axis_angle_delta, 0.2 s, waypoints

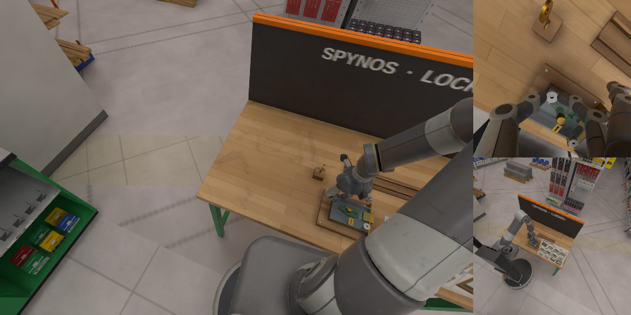R 447 -105 926, 0 0 -100, 43 -90 0, 19, tips 0 -22 176, 30 106 171, 0 20 177, -30 107 171. Base. Head 17 58. Camera 6 177 1735, 51 16 -84, 29 -96 0

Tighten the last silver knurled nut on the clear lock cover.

position: -0.1 -0.1 0.0; rotation: 0.00 0.00 -1.00 49.0; gripper: 0.3; thumb: 0.0 0.9 -0.4; index: 0.0 -0.7 0.4; middle: 0.0 -1.2 -0.4; ring: 0.0 -0.3 0.2
base: 0.0 0.0 0.0
